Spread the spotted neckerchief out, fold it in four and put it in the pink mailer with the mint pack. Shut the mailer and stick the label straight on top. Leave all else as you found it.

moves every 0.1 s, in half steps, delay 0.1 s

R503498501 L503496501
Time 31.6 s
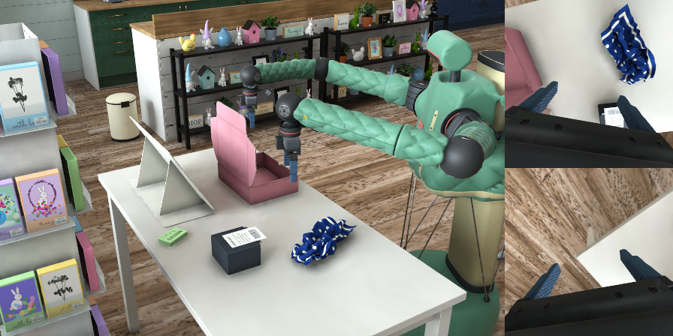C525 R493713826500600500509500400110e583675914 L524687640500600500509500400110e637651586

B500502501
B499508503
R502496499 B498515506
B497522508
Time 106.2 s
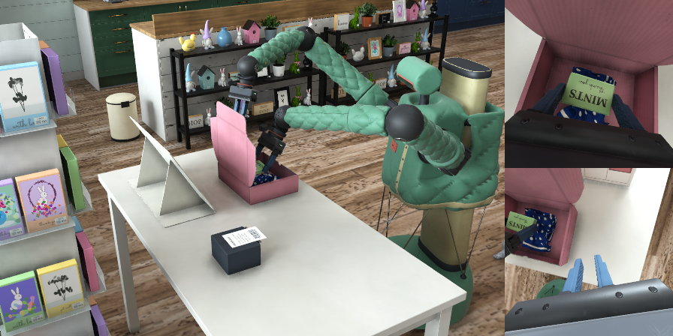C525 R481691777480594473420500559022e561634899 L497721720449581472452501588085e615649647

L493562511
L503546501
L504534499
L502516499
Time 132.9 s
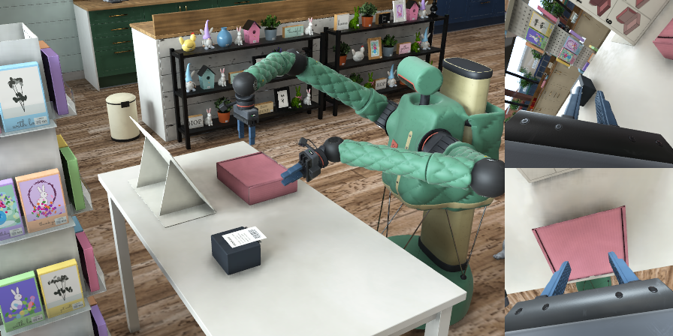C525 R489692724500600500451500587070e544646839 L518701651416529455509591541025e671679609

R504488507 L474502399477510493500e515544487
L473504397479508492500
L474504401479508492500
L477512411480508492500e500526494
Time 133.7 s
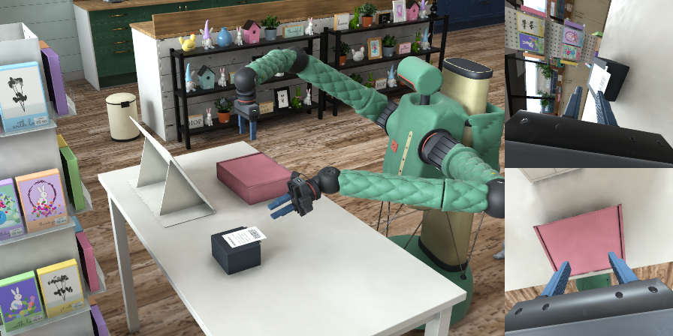C525 R490689725500600500451500587070e544645840 L507708611413527457524596512025e677693604

Le490500501
L503496503
hold
L500498500
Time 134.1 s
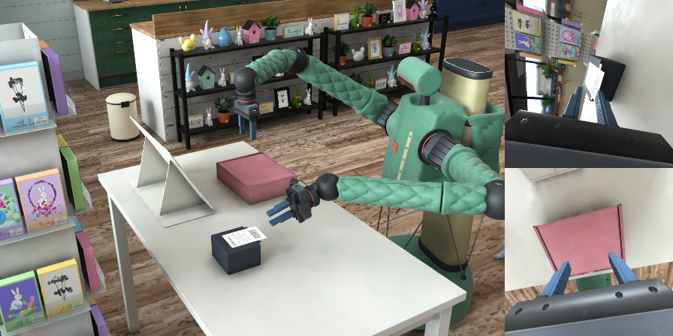C525 R490689725500600500451500587070e544645840 L506711610413526457523597511025e677694604

L488510495
L475524489
L470526485
L470518485
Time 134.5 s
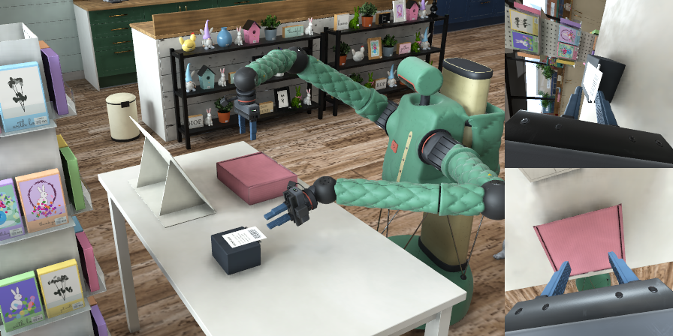C525 R490689725500600500451500587070e544645840 L503715608413526457523597511025e674694605

L475510489
L480504492
L489500497
hold
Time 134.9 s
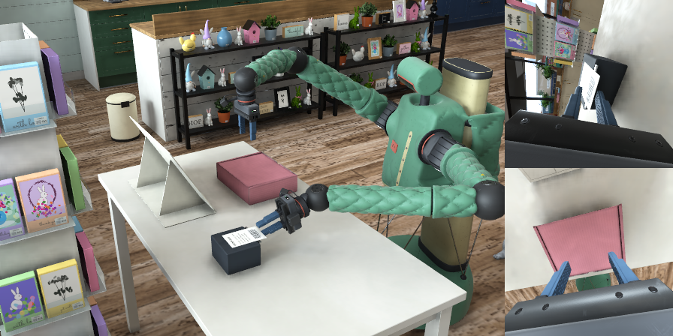C525 R490689725500600500451500587070e545645840 L497718605413526457523597512025e669694605

hold
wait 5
R501498502500500500464 L501494504500500500474
hold
hold
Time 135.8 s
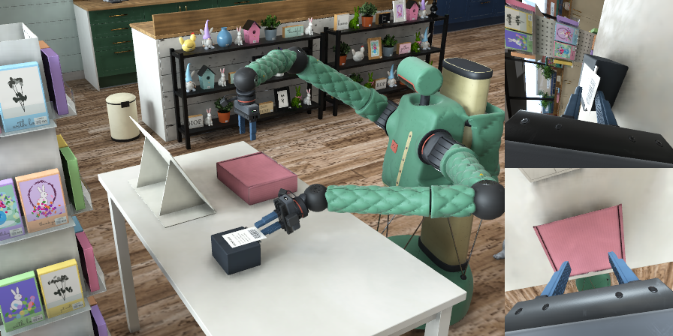C525 R490689725500600500451500587070e544645840 L497718605413526457523597512025e668694605

R503496503
hold
hold
L508494504
L518486509e500498500
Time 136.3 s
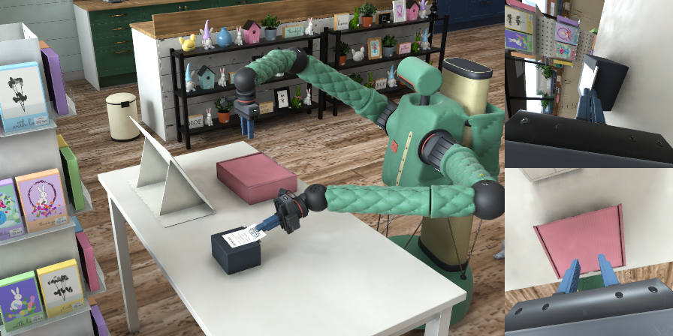C525 R490689725500600500451500587034e544645840 L496718605413526457523597512000e668694605

L530476515e510496499
L535464518e518494498
L536456520
L538444521
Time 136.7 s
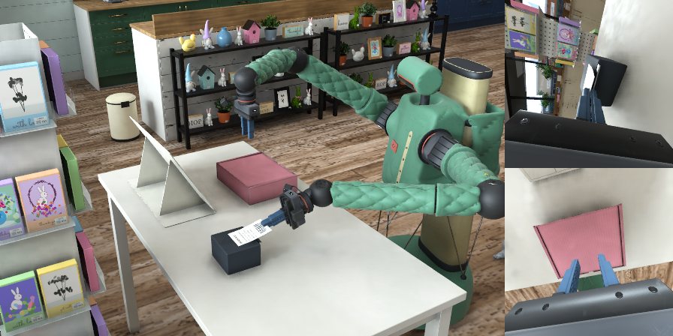C525 R490689725500600500451500587034e544645840 L502714607413526457523597512000e673693605

L538432526
L537420536e511484503
L529426558e500472506
L514454588501498497500
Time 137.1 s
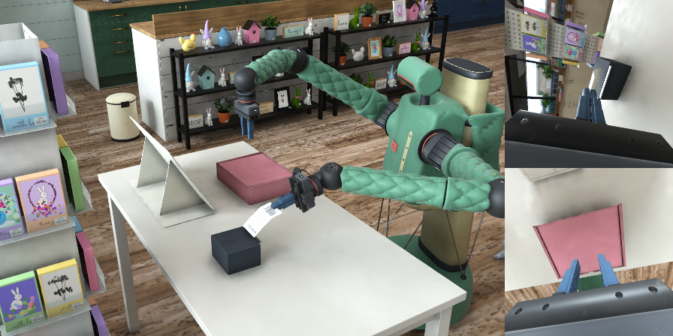C525 R490689725500600500451500587034e544645840 L509701613413526457523597512000e679692605

L500486605
R499498503 L493500609501498497500e444468514
L493504607501498497500e440462517
L494502611501498497500e435464519
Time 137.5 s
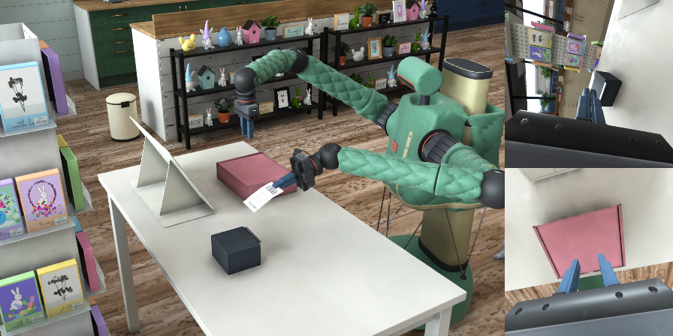C525 R490689725500600500451500587034e544645840 L510696634414528457525596513000e673685607

L495504613501500497500e432466522
L495504613501500496500e427462528
L494502611501498496500e423458534
L494502611501498497500e419462537
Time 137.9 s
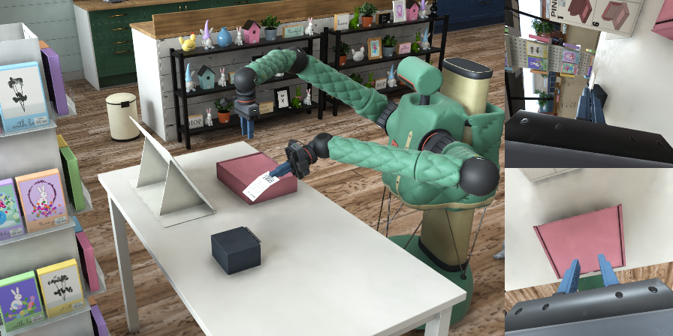C525 R490689725500600500451500587034e544645839 L509697658415530456527595514000e660676612

L494502611501498497500e418464539
L493504609503500497500e419466543
L492504612503500497500e415466551
L493502609501498497500e415468555
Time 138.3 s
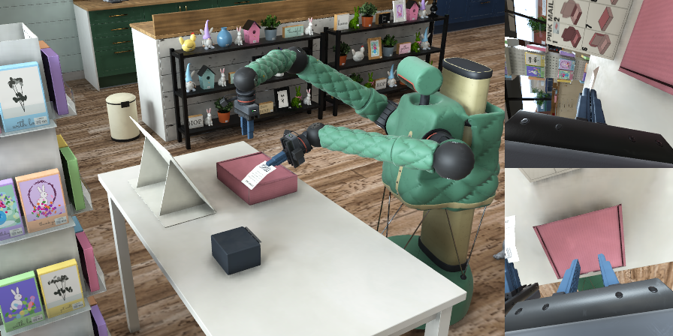C525 R490689725500600500451500587034e544645839 L507699682417533456529594516000e643667620

L493502609501498497500e414470558
L494502611501498497500e413472562
L495502607501500496500e418476565
L495504596501500496500e427482561
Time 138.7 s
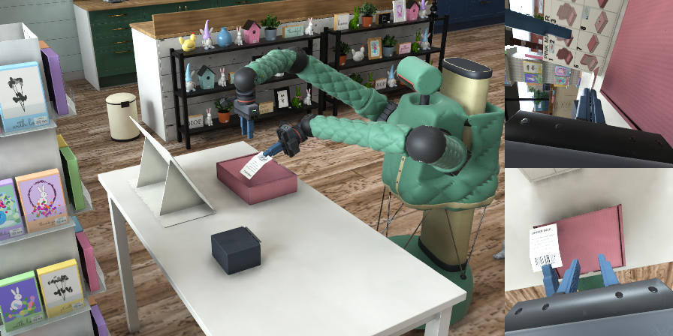C525 R490689725500600500451500587034e545645839 L505700706418535455530594517000e625658633

L497502581e438488554
L498500566e450494546
L498498547e462498533
L500498521502500499500
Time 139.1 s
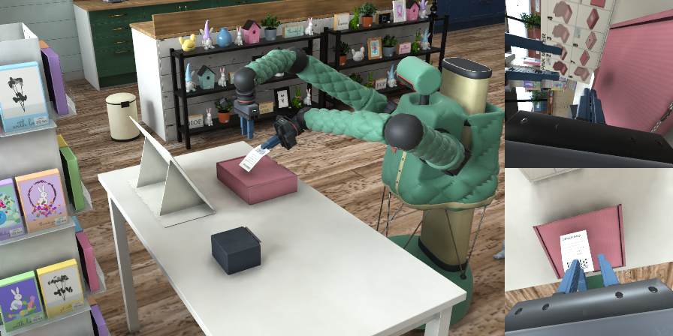C525 R490689725500600500451500587034e545645839 L504701722419537455532593518000e613654645

hold
L503496501500500500500
L501496504
hold
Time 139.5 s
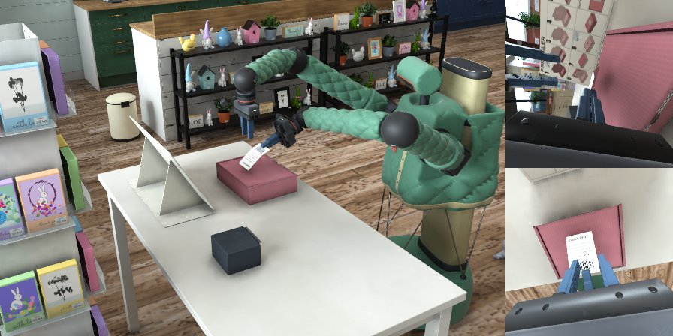C525 R490689725500600500451500587034e545645839 L503701726419538455533593519000e612653646

hold
R501498504 L501498502
hold
hold
hold
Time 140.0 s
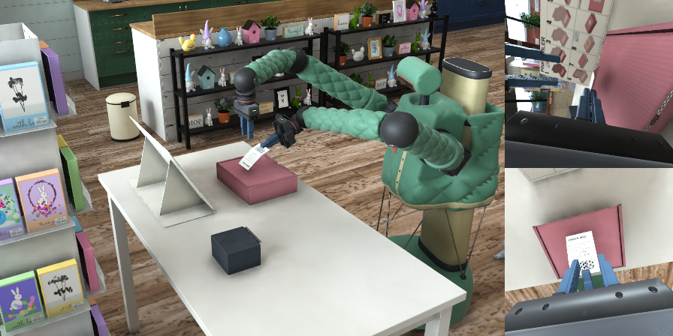C525 R490689725500600500451500587034e545645839 L503702727419537455533593518000e611653646

R501510491 L503510503
R500526479 L503522501
R498536473 L500528500
R499534477 L503526501
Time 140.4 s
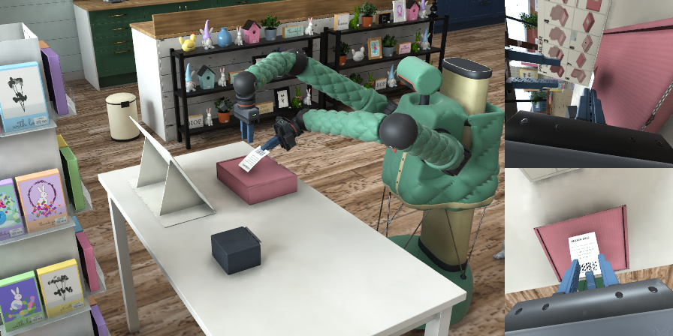C525 R490693722500600500451500587034e544647837 L503705727419537455533593519000e611655646

R499544485 L508528506
R498556494 L513526508
R498560501e482532491 L511526509
R499562503e482532491 L511526509
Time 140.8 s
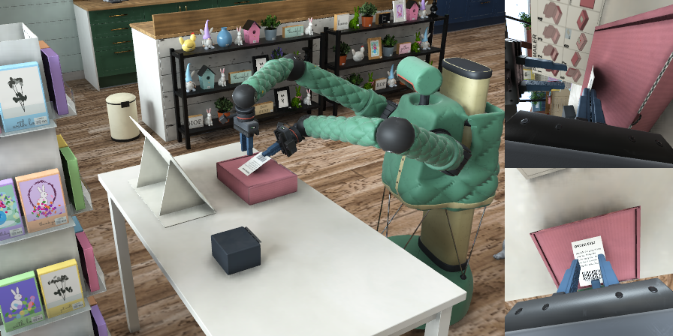C525 R489704719500600500451500587034e541651834 L505711727419537455532593518000e608658646

R501560502 L511520507
R501554502 L508512504
R503546501 L503504503
R503536501
